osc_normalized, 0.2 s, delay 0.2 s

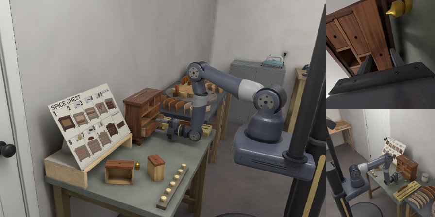R 611 -98 81, 100 0 0, 0 0 -100, 56. Base. Camera 103 1152 685, 34 -88 -35, -92 -38 5

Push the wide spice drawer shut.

[0.000, 0.000, 0.000, 0.000, 0.000, 0.000, -0.01, 0.000, 0.000, 0.000]
